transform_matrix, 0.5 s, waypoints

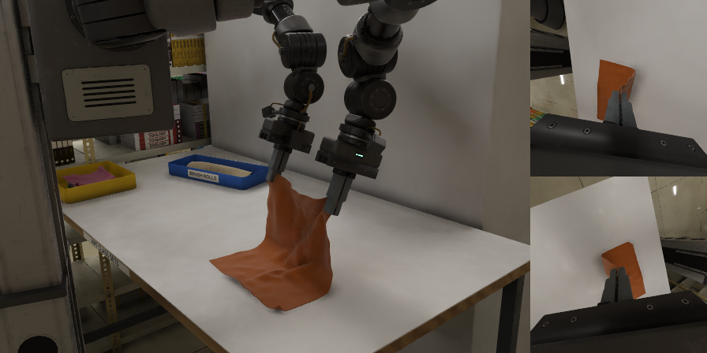R 413 -122 177, -38 -5 -92, -92 -13 38, 2. L 380 112 176, -39 -5 -92, 91 12 -39, 2. Base. Camera 22 -938 514, 29 91 -29, 95 -32 -4
right matrix: 0.139 -0.915 -0.379 0.413 -0.990 -0.128 -0.054 -0.122 0.001 0.382 -0.924 0.177; gripper: 0.002
left matrix: -0.134 0.912 -0.388 0.380 0.991 0.122 -0.054 0.112 -0.001 -0.392 -0.920 0.176; gripper: 0.002
base: 0.000 0.000 0.000

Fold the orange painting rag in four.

right matrix: 0.131 -0.924 -0.360 0.451 -0.991 -0.122 -0.047 -0.116 0.000 0.363 -0.932 0.139; gripper: 0.000
left matrix: -0.134 0.921 -0.365 0.417 0.991 0.125 -0.048 0.117 0.002 -0.368 -0.930 0.138; gripper: 0.000
